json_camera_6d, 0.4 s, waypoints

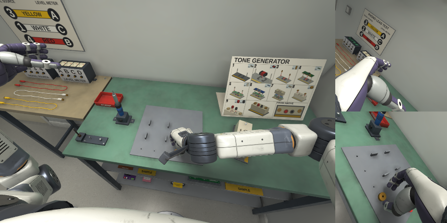R 40 150 580, 0 65 76, -36 -71 60, 33, tips 15 23 124, 23 71 125, 6 71 125, -10 40 66, -22 39 60. L -335 -155 393, 67 -29 68, 69 59 -42, 96, tips 15 12 123, 21 -106 124, 4 -106 125, -13 -107 122, -28 -104 102. Base. Camera 1447, 0 -65 -76
{"right": {"position": [0.040, 0.150, 0.580], "rotation": [-0.932, 0.278, -0.232, -0.362, -0.712, 0.602], "gripper": 0.033, "thumb": [0.015, 0.023, 0.124], "index": [0.023, 0.071, 0.125], "middle": [0.006, 0.071, 0.125], "ring": [-0.010, 0.040, 0.066], "little": [-0.022, 0.039, 0.060]}, "left": {"position": [-0.335, -0.155, 0.393], "rotation": [0.282, -0.751, -0.597, 0.689, 0.592, -0.418], "gripper": 0.096, "thumb": [0.015, 0.012, 0.123], "index": [0.021, -0.106, 0.124], "middle": [0.004, -0.106, 0.125], "ring": [-0.013, -0.107, 0.122], "little": [-0.028, -0.104, 0.102]}, "base": [0.000, 0.000, 0.000]}

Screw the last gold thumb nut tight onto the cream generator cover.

{"right": {"position": [0.041, 0.172, 0.607], "rotation": [-0.932, 0.278, -0.231, -0.362, -0.712, 0.602], "gripper": 0.033, "thumb": [0.015, 0.023, 0.124], "index": [0.023, 0.071, 0.125], "middle": [0.006, 0.071, 0.125], "ring": [-0.010, 0.040, 0.066], "little": [-0.021, 0.039, 0.060]}, "left": {"position": [-0.335, -0.155, 0.393], "rotation": [0.282, -0.751, -0.597, 0.689, 0.592, -0.418], "gripper": 0.096, "thumb": [0.015, 0.012, 0.123], "index": [0.021, -0.106, 0.124], "middle": [0.004, -0.106, 0.125], "ring": [-0.013, -0.107, 0.122], "little": [-0.028, -0.104, 0.102]}, "base": [0.000, 0.000, 0.000]}
